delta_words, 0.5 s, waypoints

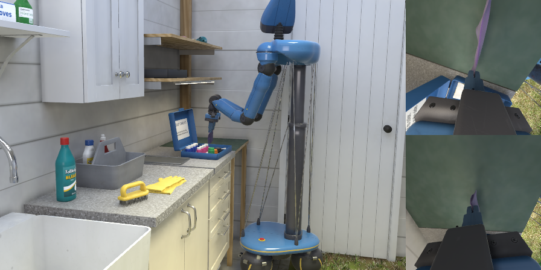R 79 411 3341, -12 99 -3, 98 12 -14, 2. L 58 411 3186, -11 99 11, 98 12 -13, 2. Base. Camera 538, 0 14 99, 100 -1 0

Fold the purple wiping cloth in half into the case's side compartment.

R left 12 up 13 near 27 tipaway 3 ccw 16 tipleft 1 close 2 L right 30 up 12 near 26 tipaway 3 ccw 16 tipleft 1 close 2 B500500500
